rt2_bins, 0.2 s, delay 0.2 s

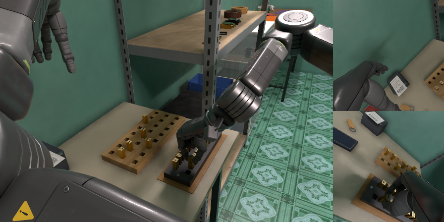R 439 -46 836, 1 -1 -100, 98 18 0, 2, tips 15 34 124, 16 57 126, 7 45 63, -10 43 56, -22 41 51. L 620 161 1133, 0 0 -100, -100 0 0, 96, tips 15 12 123, 21 -106 124, 4 -106 125, -13 -107 122, -28 -104 102. Base. Camera 139 345 1283, 60 -61 -51, -73 -68 -5

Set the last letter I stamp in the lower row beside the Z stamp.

0 128 129 127 128 128 128 254 127 122 130 127 134 130 128 128 128 128 128 128 128 128 128 128 128 128 128 128 128 0 128 128 128 128 128 128 128 128 128 128 128 128 128 128 128 128 128 128
